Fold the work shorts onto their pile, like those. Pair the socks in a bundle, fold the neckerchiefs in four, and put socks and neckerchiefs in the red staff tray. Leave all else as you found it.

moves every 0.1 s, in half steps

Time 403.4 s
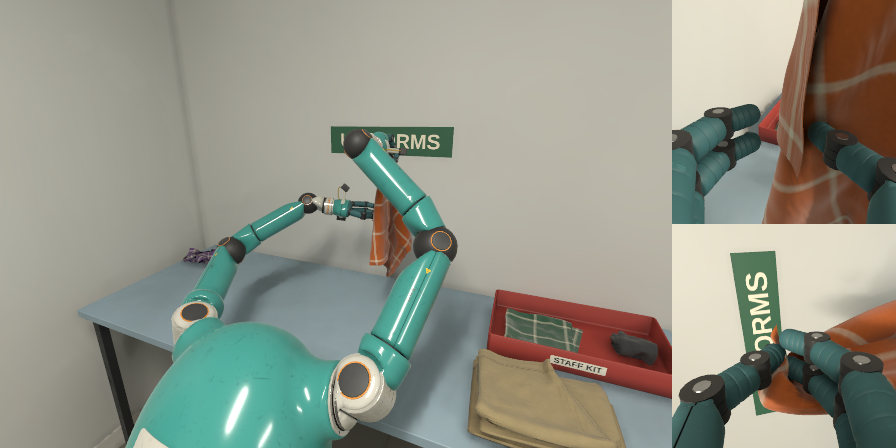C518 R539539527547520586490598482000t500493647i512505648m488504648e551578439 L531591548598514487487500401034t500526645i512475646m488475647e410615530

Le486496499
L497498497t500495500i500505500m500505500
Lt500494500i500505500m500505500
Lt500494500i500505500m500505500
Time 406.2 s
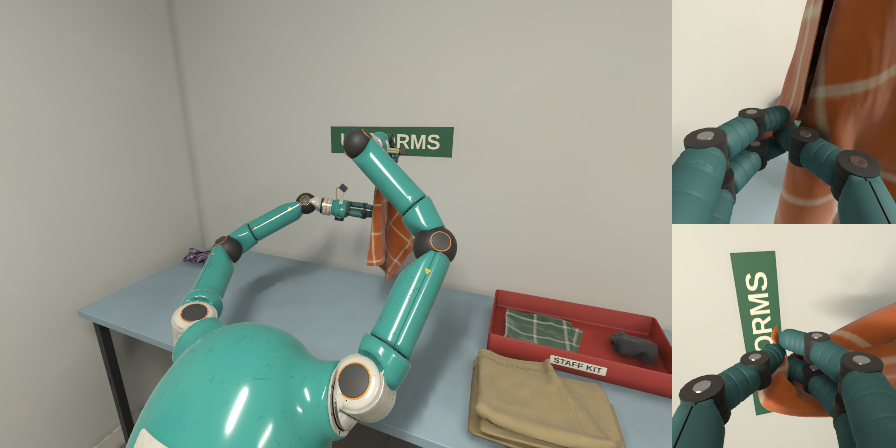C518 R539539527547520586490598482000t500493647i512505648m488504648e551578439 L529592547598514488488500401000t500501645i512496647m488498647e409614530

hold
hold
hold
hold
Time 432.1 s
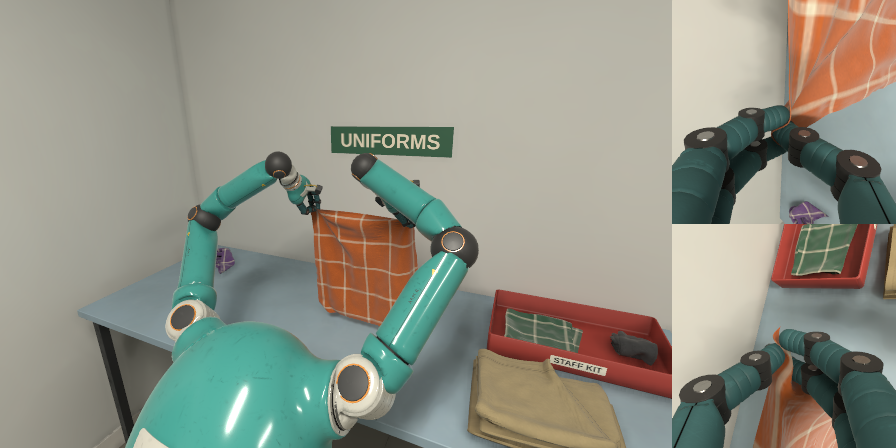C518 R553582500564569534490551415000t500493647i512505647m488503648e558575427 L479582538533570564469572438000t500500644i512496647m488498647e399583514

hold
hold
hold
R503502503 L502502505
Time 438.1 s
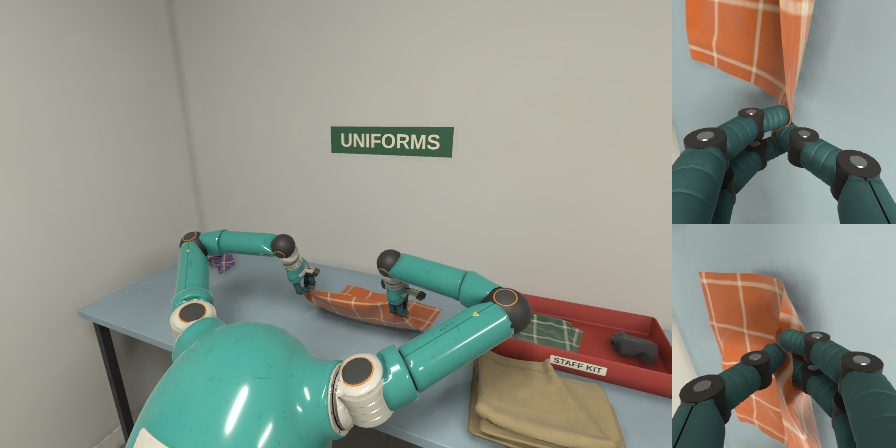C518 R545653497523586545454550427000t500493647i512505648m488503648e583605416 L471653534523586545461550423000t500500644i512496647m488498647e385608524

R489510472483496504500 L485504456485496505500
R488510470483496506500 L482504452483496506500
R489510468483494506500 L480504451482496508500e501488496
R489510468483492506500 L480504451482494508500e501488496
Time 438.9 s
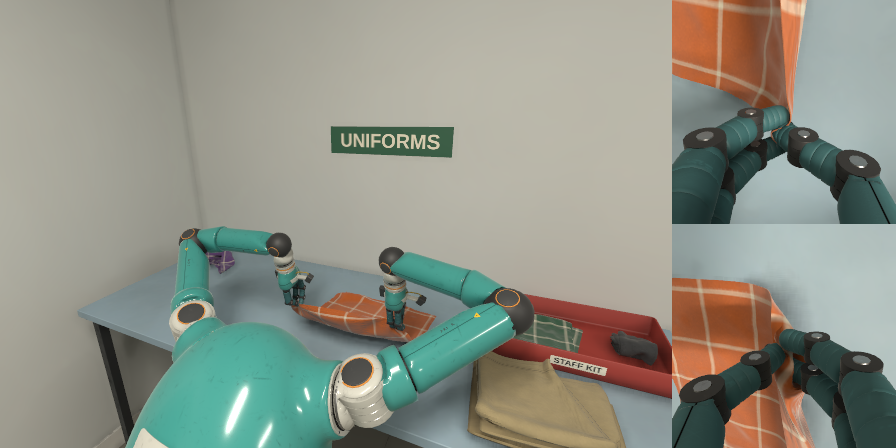C518 R540657484513596524458527413000t500493647i512505647m488503648e583604414 L463655514512596525463528411000t500500644i512495647m488498647e386605523

R496504488 L493502480492498503500
R498500495497500501500 L495500490
R499500497
hold
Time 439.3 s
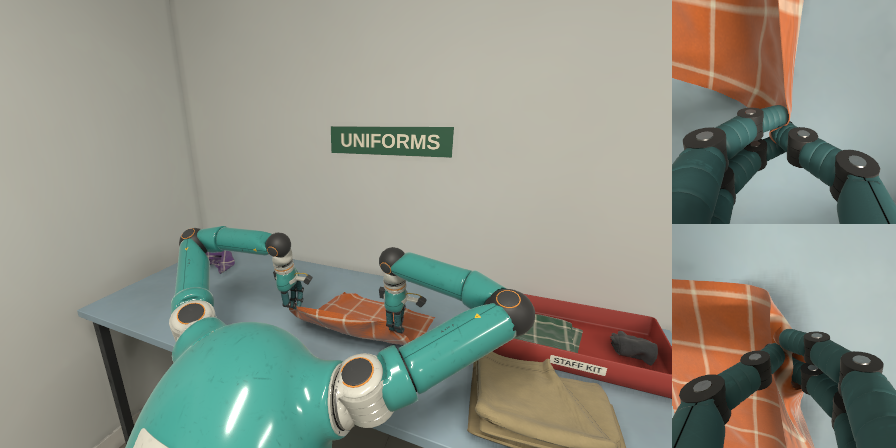C518 R540657482511597522458524412000t500493647i512505647m488503648e584604414 L462655511511597522463524410000t500499644i512495647m488498647e386605523

hold
hold
R497500497497496501500 L495500496497500501500
R493500491495492502500 L491500490494502504500
R491500486491490501500 L486500482489504506500
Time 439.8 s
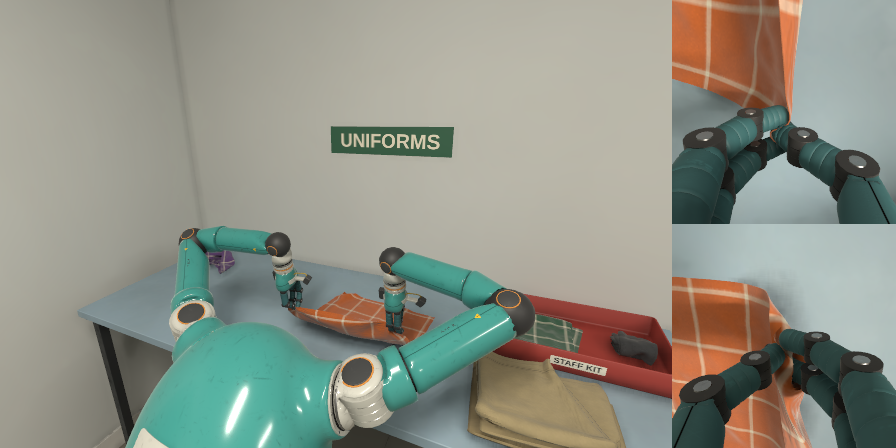C518 R539657481510597520461522411000t500493647i512505647m488503648e584604414 L461655510510598520463522410000t500499644i512495647m488498647e385605523

R488500482490488503500 L484500476487504506500
R486498482490486503500 L483500478489504506500
R490500483491488501500 L486500482489504506500
R492500488493492502500 L489500485491504505500
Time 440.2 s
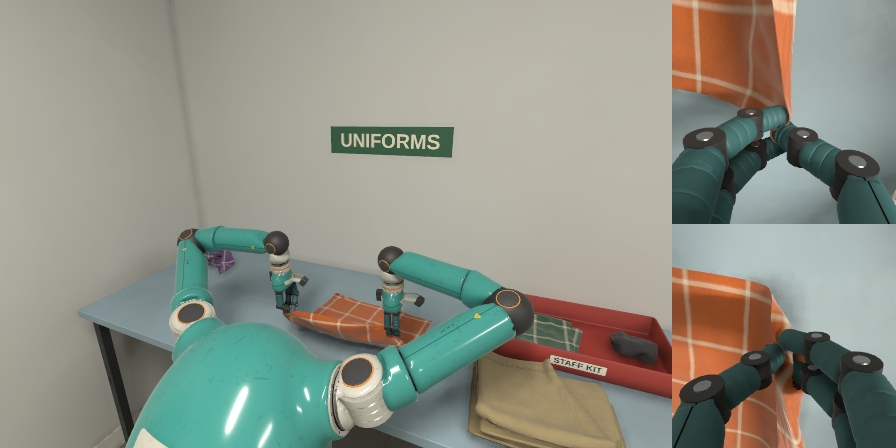C518 R536657477507599514469516406000t500493647i512505647m488503648e583604414 L458655505506599511459512410000t500499644i512495647m488497647e384605523

R495500491495494502500 L491500490494502504500
R497500497 L496500494
hold
R500500500
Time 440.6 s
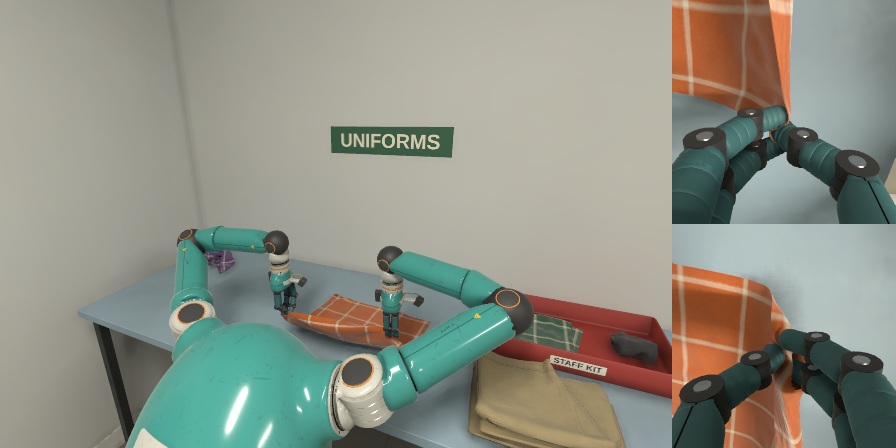C518 R535657476506599512471513405000t500493647i512505647m488503648e583604415 L457655504504600508458509410000t500499644i512495647m488497647e384605523

hold
hold
R503494503 L505494510500502500500
R507488509501498498500 L513486522503502499500
R512484518503496497500 L520480536505502498500e511492500
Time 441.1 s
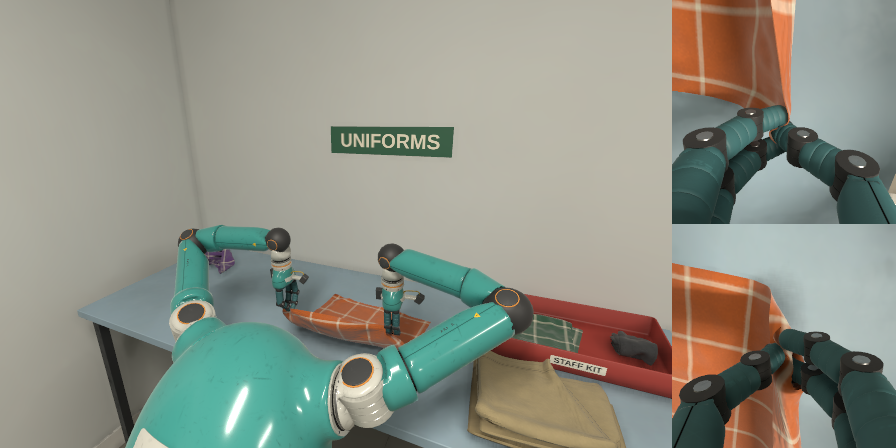C518 R536656477506599512472514405000t500493647i512505647m488503648e583604415 L458654506505600509458510410000t500499644i512495647m488497647e385605523

R515482521503496497500 L526476544507504498500e512492503
R518482524503496499500 L530478548508504497500e517498505
R519488529503496499500 L531484551508504497500e517500505
R522494532501496498500 L533492554505504498500e521502506
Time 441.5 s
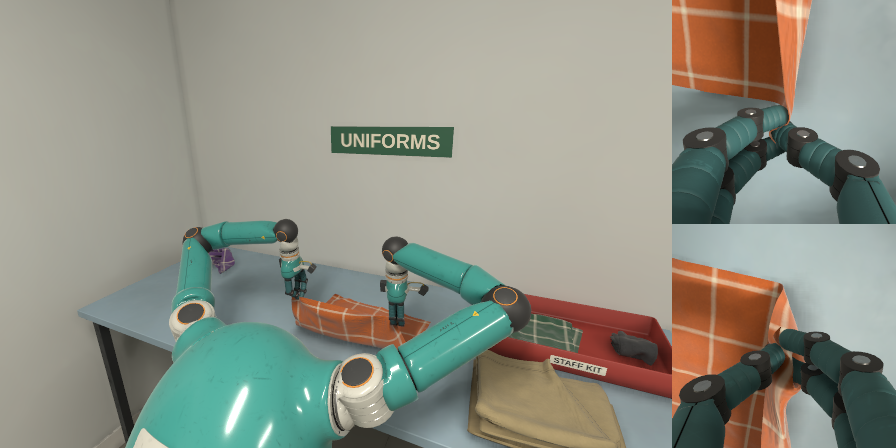C518 R540652483507599515476516404000t500493647i512505647m488503648e583604416 L465649518507599514455516412000t500499644i512495647m488497647e388604524

R523500535501494498500 L533498554503504499500
R524504537500494500500 L533506554503502499500
R523508539498494499500 L533508554503502499500
R525510540498494499500e493504523 L533510554
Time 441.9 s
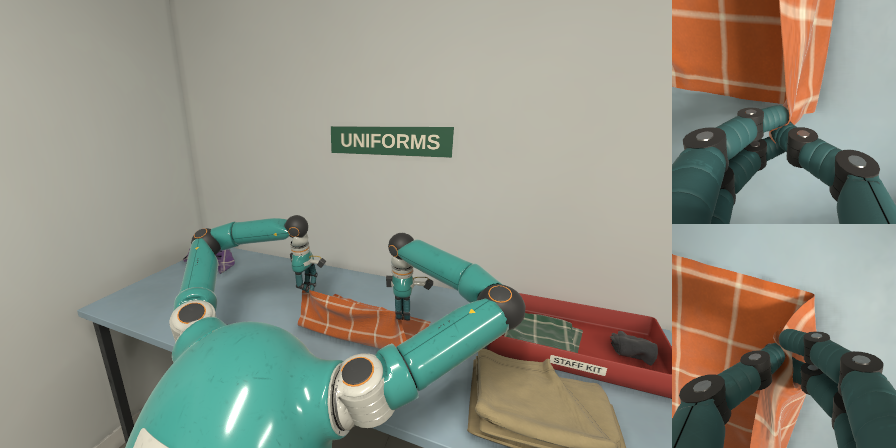C518 R546654491507599514480515403000t500493647i512505647m488503648e582605420 L472650530508599515454516413000t500499644i512495647m488497647e394606526

R527512541498494499500e495504519 L533512554500502500500
R526514543498496499500e493506523 L533514554502504501500
R526516543498496499500 L533516552
R526518543497494501500 L531518551500502500500
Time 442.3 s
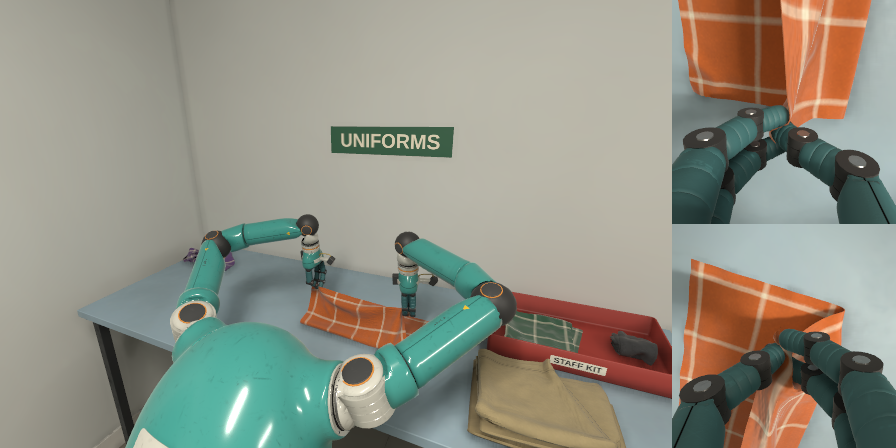C518 R551657501507599512484513402000t500493647i512505647m488503648e580607426 L479653541507599515452516414000t500499644i512495647m488497647e401609528

R526518543497494501500 L531520551498502499500
R526522543497494501500 L531526551497502501500e535512505
R526524543496494500500 L530530548497504503500e540508503
R527528541496494500500 L529532546e539518505
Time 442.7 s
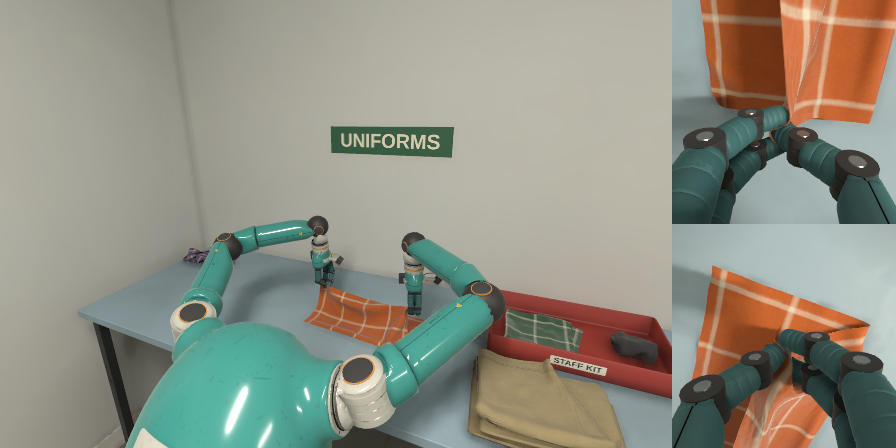C518 R557662510505599509488510401000t500493647i512505647m488503648e578610433 L486659552506599512450513414000t500499644i512495647m488497647e409611529

R525528540497494503500 L528536543497502501500e537522504
R523530539497494503500 L526538543496502500500
R522534537496494500500 L524542542497502503500
R520536536495494502500 L525542540497502503500
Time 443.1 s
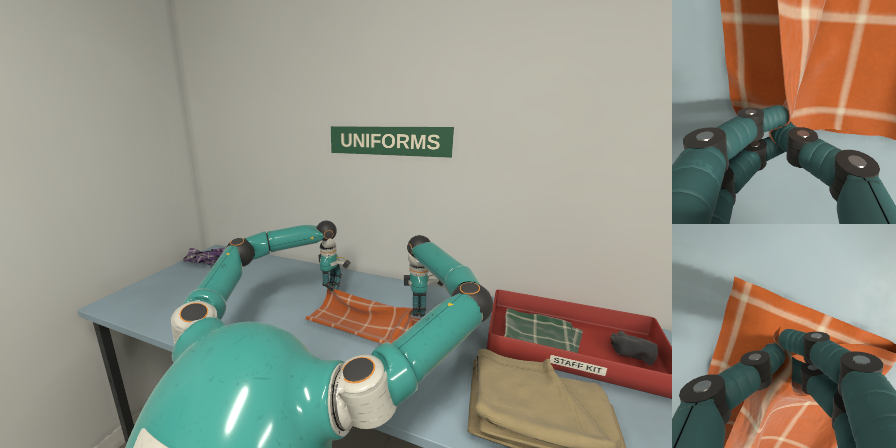C518 R562668518503600506493506400000t500493647i512505647m488503648e575614440 L491668561504600509449510415000t500499644i512495647m488497647e418616529

R519540533492494503500 L522544537495502502500
R517538528493496502500 L520544531495500502500
R513534522495496502500 L516540526497500503500
R510526517 L510530519
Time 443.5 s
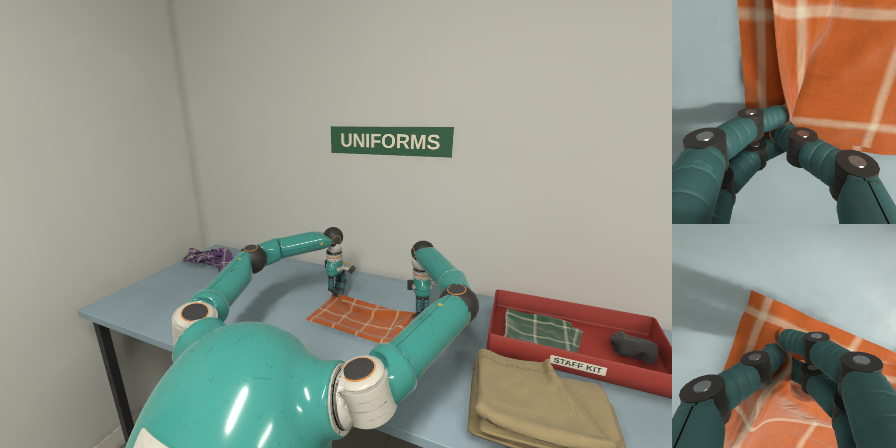C518 R565676524500600501496501400000t500493647i512505647m488503648e570620448 L495677568502600505448505415000t500499644i512495647m488497647e428622529

R506518511497498501500 L508520514500500500500
R502510505 L504510506
hold
L500500500500500500500
hold
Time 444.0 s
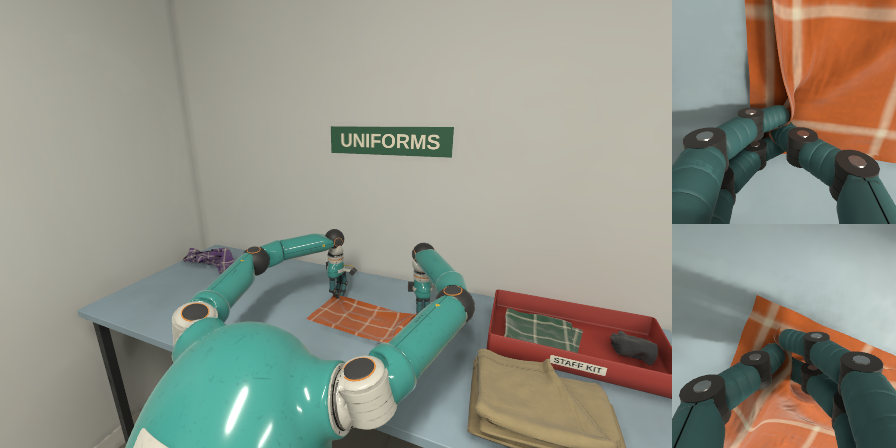C518 R566678525500600500497500400000t500493647i512505647m488503648e569622450 L496679569502600505448505415000t500499644i512495647m488497647e430624528

hold
hold
R508500501t500516492m500488494 L502500505t500486492
R513500501t500507495i500496497m500497497 L505500509t500496496i500505496m500506496
R511500500t500490498i500512499m500513499 L504500506t500516501i500488499m500488499
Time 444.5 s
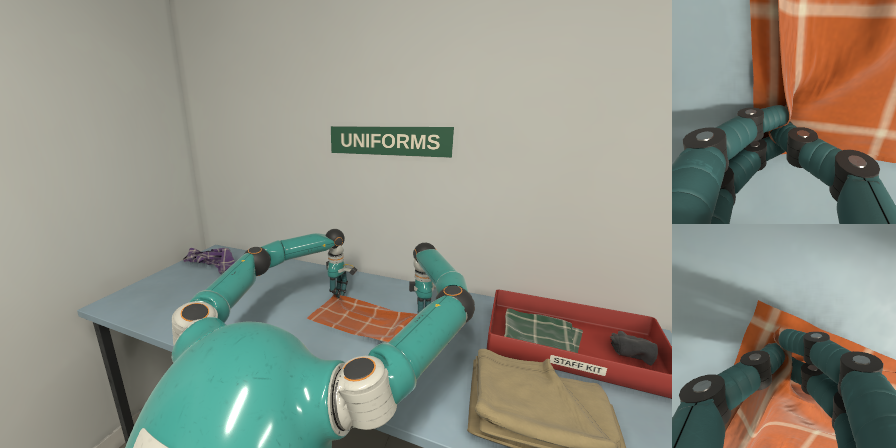C518 R567678525500600500497500400000t500493647i512505647m488503647e569622450 L496679570502600505448505415000t500499644i512495647m488497647e432624528

Rt500479499i500522499m500521499 Lt500529502i500477500m500482499
Rt500476500i500525500m500525500 Lt500530503i500475501m500473500
Rt500483500i500517500m500519500 Lt500523501m500478500
Rt500493500i500508500m500510500 Lt500509500i500492500m500488500
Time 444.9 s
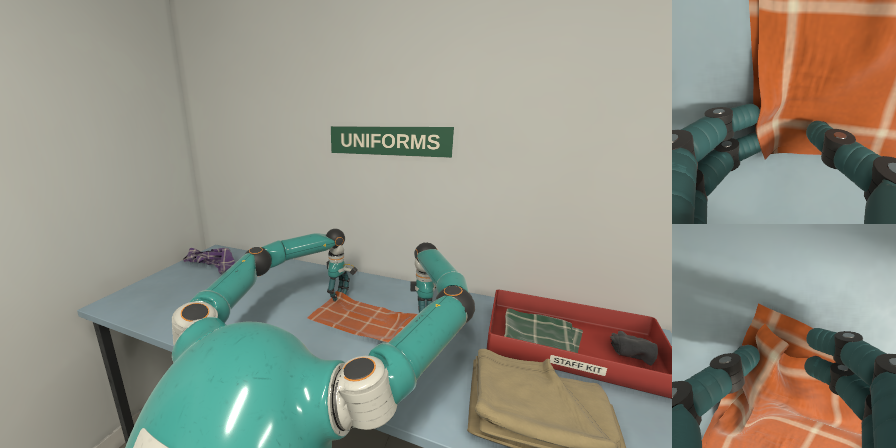C518 R568678525500600500497500400033t500473646i512524647m488523647e569622450 L496679570502600505448505415031t500525646i512475647m488478646e432624528

Li500498500
Lt500499500
hold
hold
R501482503 L501482503
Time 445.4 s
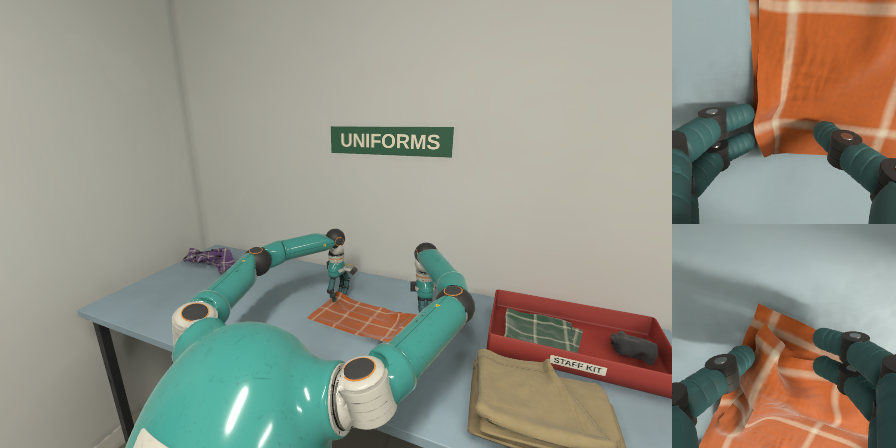C518 R568678525500600500496500400042t500469645i512529646m488529647e569622450 L496679570502600505448505415042t500530646i512471647m488471646e432624528

R501464503500502500500 L503462503
R500448500500508500500e494488504 L503444503500494500500
R499442497500514500500e492480503 L502438501501488498500
R495444496499522502500e492474499 L503442497501482498500
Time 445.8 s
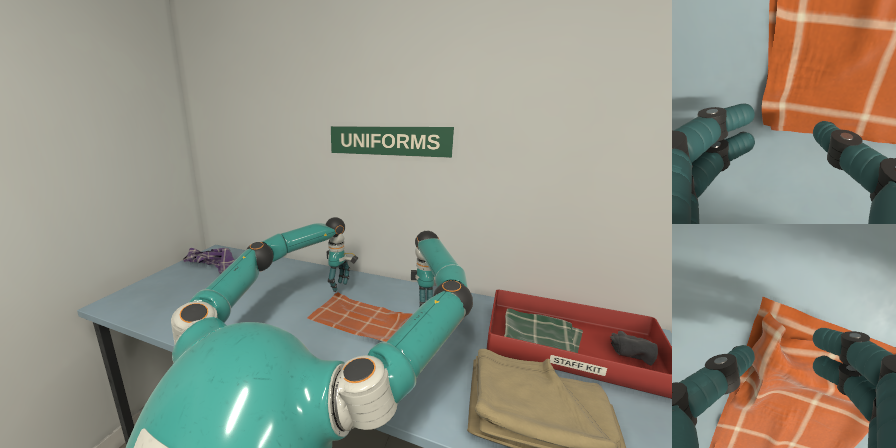C518 R568667525500600500489500401042t500469645i512529646m488529647e567618451 L497667571503600505454506412042t500530646i512471647m488471646e434619526

R490450492499530502500e496476500 L502450494501478498500
R485456488500532500500 L508456490501478496500
R483466483498530499500 L510466487501476498500
R479476481500528500500 L508474484501478498500
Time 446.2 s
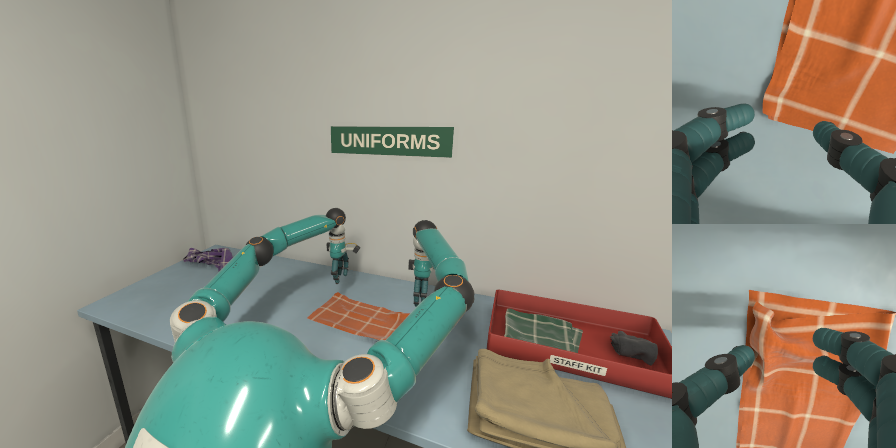C518 R565658522500600500466500406042t500469645i512529646m488529647e567614449 L499658568504600506470507405042t500530646i512471647m488471646e435614525

R479482481500524500500 L508482484503482499500
R483490483500518500500 L505492487503486499500
R487496489500514500500 L504498489501490498500
R493500495 L502500494
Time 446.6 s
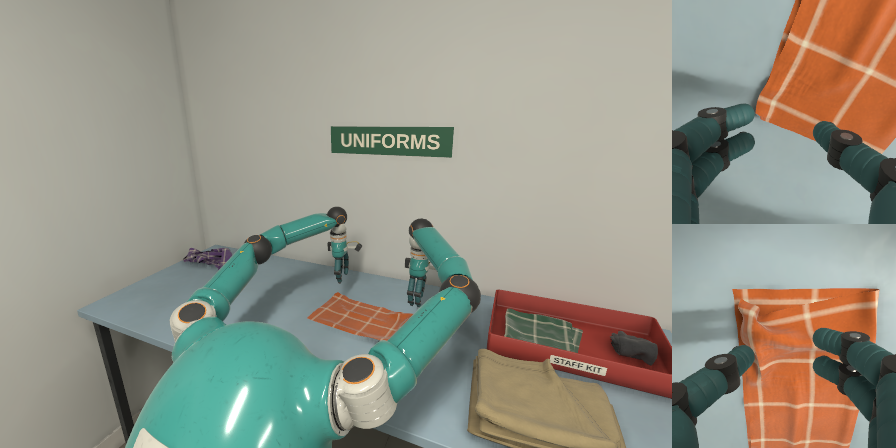C518 R562656519500600500455500411042t500469645i512529646m488529647e570612446 L500656566504600508479509403042t500530646i512471647m488471646e434612525

hold
hold
B503498500
B509492498
R502504501 B516485497
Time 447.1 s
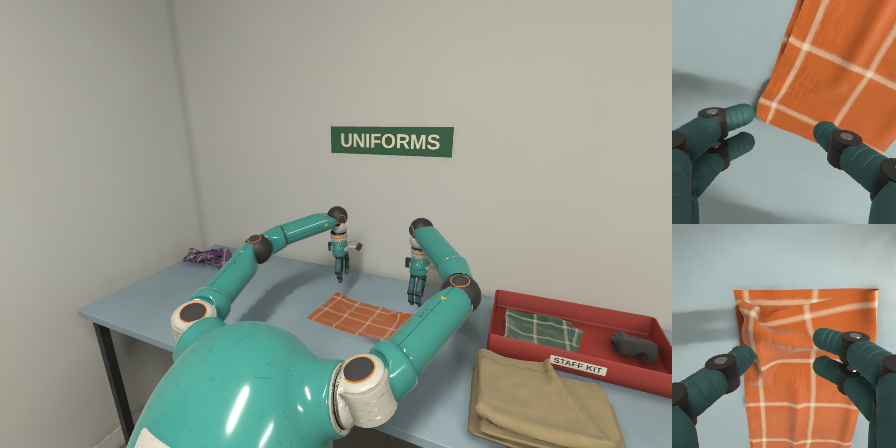C518 R563655519501600500454500411042t500469645i512529646m488529647e572612446 L501656566505600508479509403042t500530646i512471647m488471646e436612526

R506506500499500502500 L506502502499500502500 B518482497
B515486498
hold
R492494499
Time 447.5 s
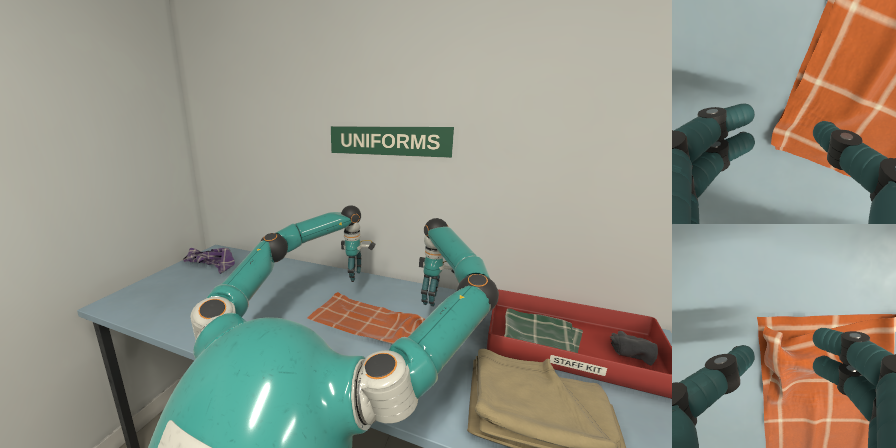C518 R573657521499600500454499411042t500469645i512529646m488529647e580612448 L512656569504600507478508403042t500530646i512471647m488471646e445612528

L494498498
hold
hold
hold
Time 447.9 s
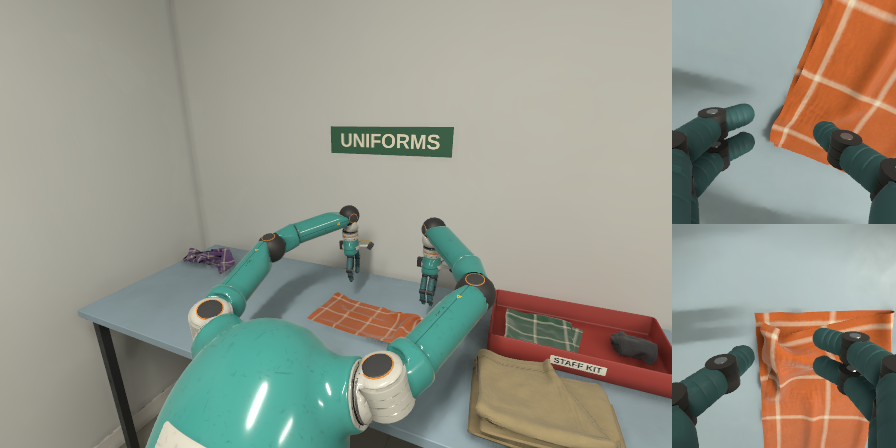C518 R572656521500600500454500411042t500469645i512529646m488529647e579612448 L511656568504600507478508403042t500530646i512471647m488471646e444612528

hold
hold
hold
R489500496500506500500 L503500497500494500500
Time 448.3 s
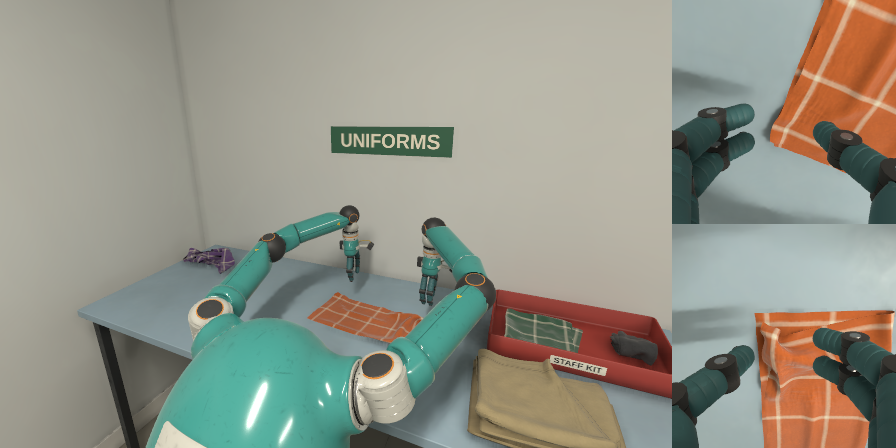C518 R571656521500600500453500412042t500469645i512529646m488529647e580612448 L511656568504600507479508403042t500530646i512471647m488471646e444612528

R476500490500514500500 L507500492500488500500
R463500485500522500500 L513500488498482499500
R453502484500528500500 L517502485498476499500
R448502484500532500500 L517504485499474497500
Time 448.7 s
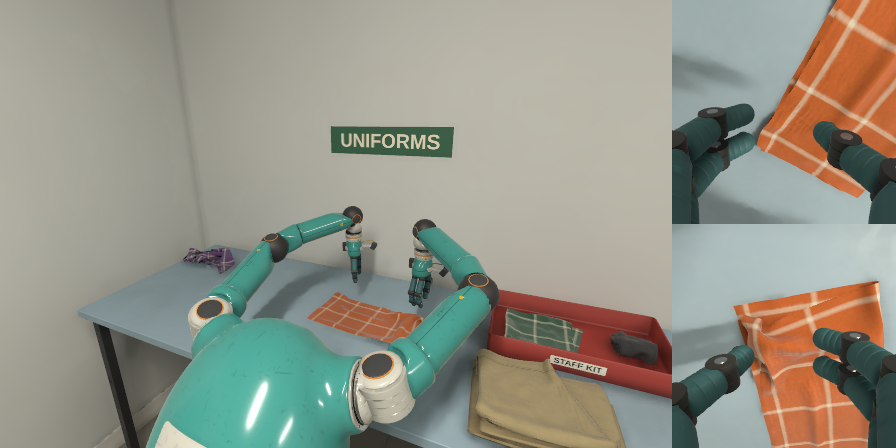C518 R564656518500600500441500419042t500469645i512529646m488529647e581612446 L513656566503600507491507401042t500530646i512471647m488471646e447612527

R450502485500532500500 L517504485499474497500
R452502485500532500500 L517504485498474499500
R452504485500532500500 L518504486498474499500
R453506488499532502500e496490500 L517504485499474497500
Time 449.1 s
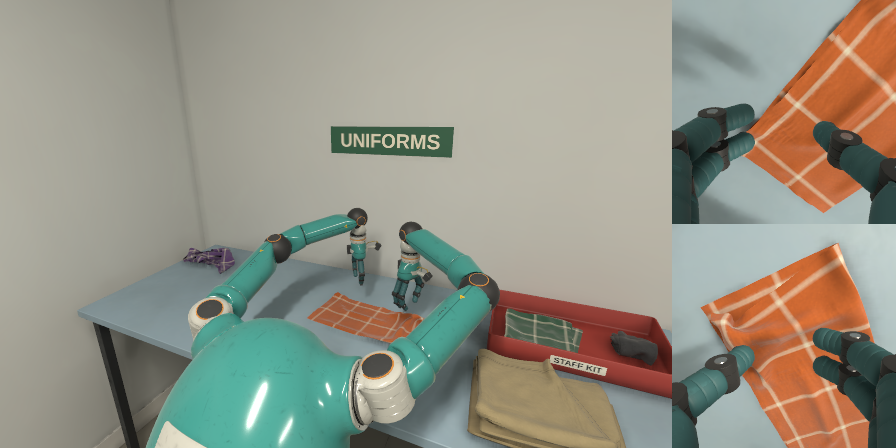C518 R553657515500600500423501436042t500469645i512529646m488529647e581611446 L517657563503600507511506401042t500530646i512471647m488471646e449613526

R455506489499532502500 L515506484499474497500
R454506491500532500500 L515506484498474499500
R456506491500532500500 L517508485498474499500
R459506495500532500500 L517508485498474499500
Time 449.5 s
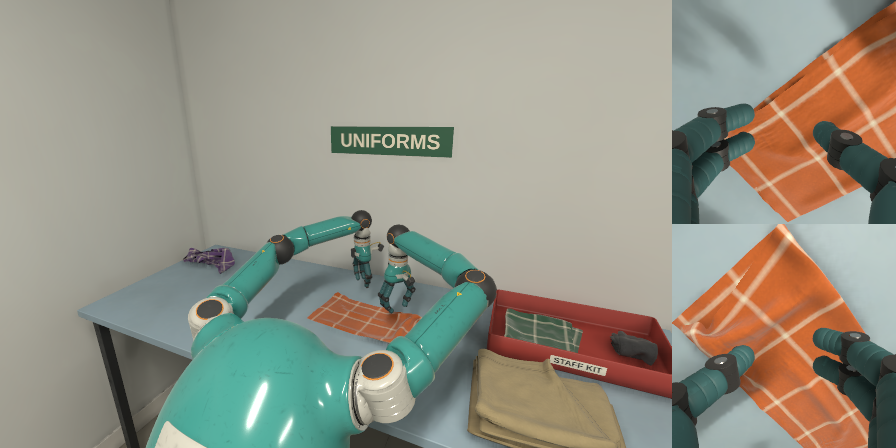C518 R543658512500600500409500459042t500469645i512529646m488529647e579610447 L521659559503600506533505406042t500530646i512471647m488471646e451613525

R460506497500532500500 L515508484498476499500
R461508500499530502500 L514508486499476497500
R463508501499530502500 L514508486499476497500
R465510501500532500500 L514510486498476499500
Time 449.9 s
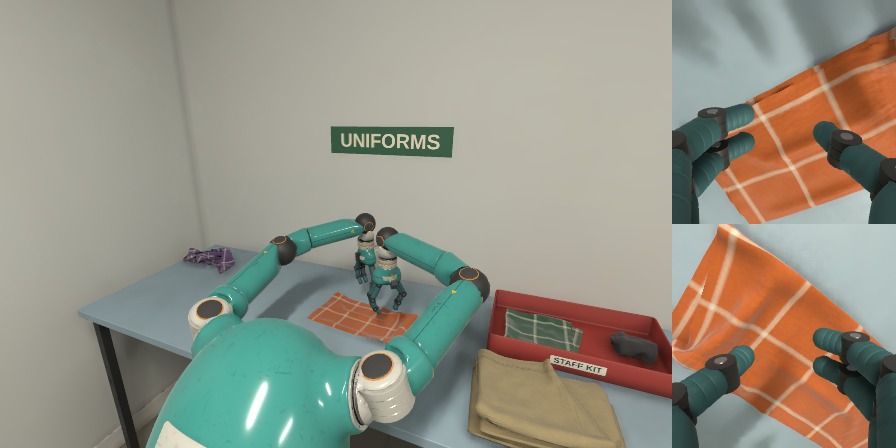C518 R535660512500600500402500478042t500469645i512529646m488529647e577609450 L523660556503600506548504412042t500530646i512471647m488471646e453614524

R465512501500532500500e484492513 L514512486497476501500
R464514503500532500500 L514514486497478501500
R466514504500532500500 L515514484497478501500
R466518504500532500500 L514516486497478501500
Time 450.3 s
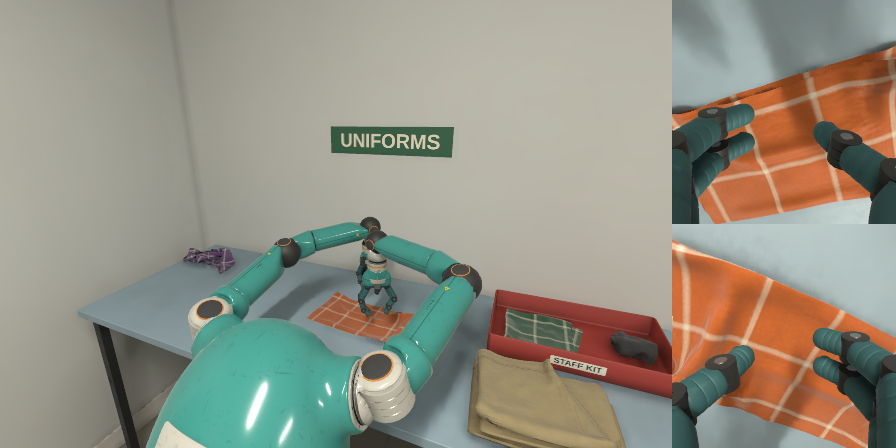C518 R527663513500600500400500506042t500469645i512529646m488529647e573608453 L527663553502600504564502423042t500530646i512471647m488471646e457615523

R468520505500532500500 L512520485496478500500
R470522505500532500500 L512522485496478500500
R470522505500530500500 L512522485497478501500
R469522507502530501500 L514522486497478501500
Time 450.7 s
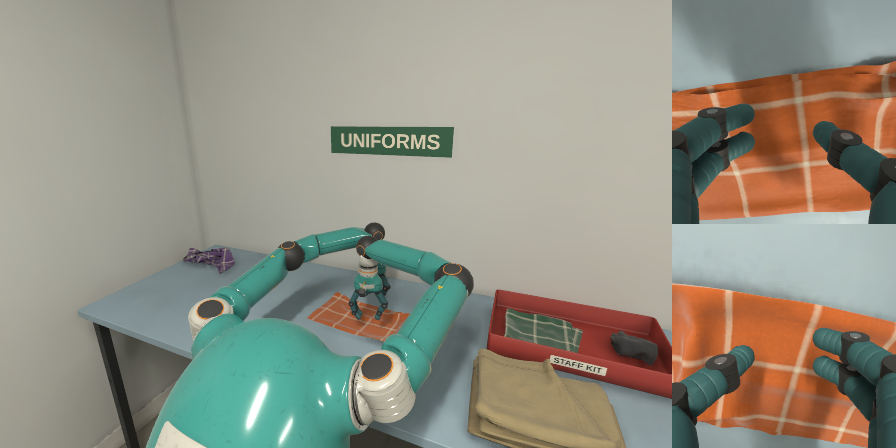C518 R520668514500600500404500529042t500469645i512529646m488529647e569610457 L530668550500600502576501435042t500530646i512471647m488471646e460617522

R471524508502532501500 L511524487497478501500
R476522508500528500500e484502513 L511522489498480499500
R480520507500524500500e484502513 L508520490498484499500
R484514507500518500500e488500508 L505514493497488501500
